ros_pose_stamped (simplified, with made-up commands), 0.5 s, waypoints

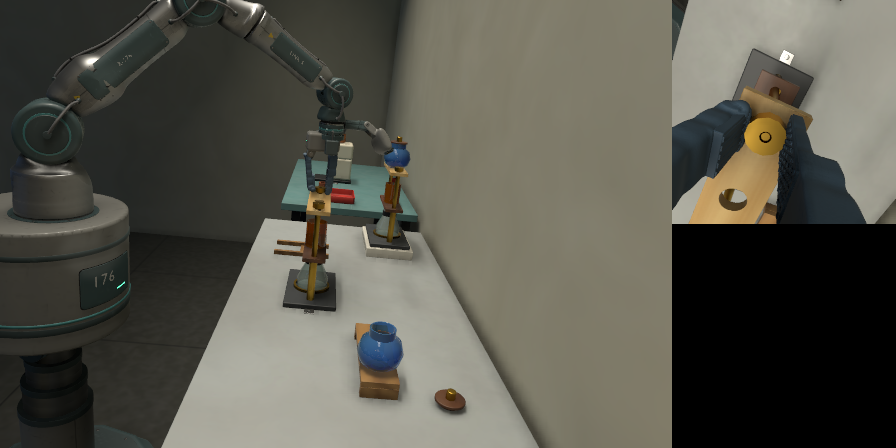R 508 412 258, -1 1 -100, 90 44 0, 26. Base. Camera 886 -836 557, -25 92 -29, 95 29 10
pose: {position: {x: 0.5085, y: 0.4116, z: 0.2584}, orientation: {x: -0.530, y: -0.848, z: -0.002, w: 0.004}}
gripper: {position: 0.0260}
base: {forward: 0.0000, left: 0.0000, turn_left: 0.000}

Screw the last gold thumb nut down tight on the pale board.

pose: {position: {x: 0.5091, y: 0.4046, z: 0.2578}, orientation: {x: -0.754, y: -0.657, z: 0.001, w: -0.002}}
gripper: {position: 0.0144}
base: {forward: 0.0001, left: -0.0001, turn_left: 0.000}
